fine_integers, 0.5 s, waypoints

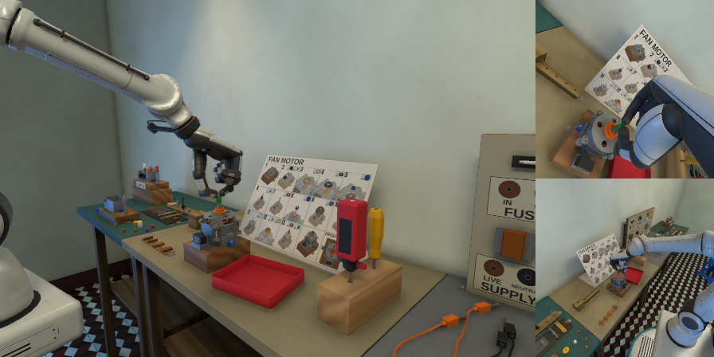R 528 -164 172, -2 -13 -99, 98 -21 1, 0, tips 25 51 156, 26 79 158, 9 62 95, -14 58 84, -31 58 76. Base. Camera -80 -742 366, 81 56 -17, 57 -82 -1
52777,-16359,17167,23675,19163,-1470,0,2460,5149,15556,2581,7889,15755,941,6242,9461,-1378,5833,8399,-3068,5767,7631,0,0,0

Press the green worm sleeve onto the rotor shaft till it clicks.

52818,-16348,16484,23679,19159,-1464,0,2529,5605,15370,2707,7493,15592,936,6251,9464,-1387,5850,8368,-2990,5759,7715,-11,-58,-1
